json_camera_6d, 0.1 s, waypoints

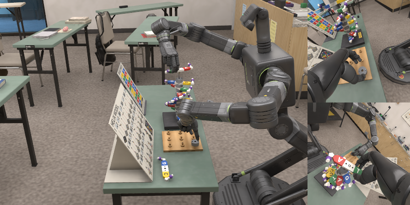R 95 -164 1629, 7 91 42, 34 37 -86, 21, tips 15 28 124, 24 64 125, 6 64 125, -10 43 56, -22 42 51. L 188 145 1498, 33 83 45, 24 39 -89, 44, tips 15 -18 124, 24 -76 125, 6 -77 125, -10 -40 66, -22 -39 60. Base. Camera 821, -3 -91 -41
{"right": {"position": [0.095, -0.164, 1.629], "rotation": [0.938, -0.199, 0.285, 0.341, 0.371, -0.864], "gripper": 0.021, "thumb": [0.015, 0.028, 0.124], "index": [0.024, 0.064, 0.125], "middle": [0.006, 0.064, 0.125], "ring": [-0.010, 0.043, 0.056], "little": [-0.022, 0.042, 0.051]}, "left": {"position": [0.188, 0.145, 1.498], "rotation": [0.914, -0.400, 0.067, 0.236, 0.390, -0.890], "gripper": 0.044, "thumb": [0.015, -0.018, 0.124], "index": [0.024, -0.076, 0.125], "middle": [0.006, -0.077, 0.125], "ring": [-0.010, -0.040, 0.066], "little": [-0.022, -0.039, 0.060]}, "base": [0.000, 0.000, 0.000]}

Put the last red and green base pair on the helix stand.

{"right": {"position": [0.094, -0.144, 1.638], "rotation": [0.938, -0.199, 0.285, 0.342, 0.371, -0.863], "gripper": 0.006, "thumb": [0.018, 0.049, 0.117], "index": [0.023, 0.053, 0.122], "middle": [0.006, 0.055, 0.122], "ring": [-0.010, 0.042, 0.056], "little": [-0.021, 0.040, 0.052]}, "left": {"position": [0.188, 0.145, 1.498], "rotation": [0.913, -0.402, 0.074, 0.244, 0.389, -0.889], "gripper": 0.044, "thumb": [0.015, -0.017, 0.124], "index": [0.024, -0.076, 0.125], "middle": [0.006, -0.077, 0.126], "ring": [-0.010, -0.040, 0.066], "little": [-0.021, -0.039, 0.060]}, "base": [0.000, 0.000, 0.000]}
